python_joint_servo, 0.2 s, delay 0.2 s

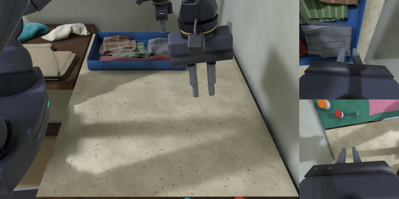R joints -48 58 -89 75 -136 -78 71, 563 -218 267, 17 -2 -99, -97 18 -17, 20. L joints 22 53 -11 51 -16 57 -29, 598 529 77, 12 16 -98, 11 98 17, 22. Torso joints 488. Base. Camera 399 -711 611, 9 80 -59, 99 -11 0
right.servo_j([-0.842, 1.005, -1.551, 1.307, -2.366, -1.369, 1.238])
right.gripper.move(0.020)
left.servo_j([0.390, 0.917, -0.193, 0.892, -0.277, 0.996, -0.514])
left.gripper.move(0.022)
torso.move(0.488)
base.move(0.000, 0.000, 0.000)

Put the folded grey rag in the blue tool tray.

left.servo_j([0.346, 0.879, -0.209, 0.918, -0.291, 1.022, -0.482])
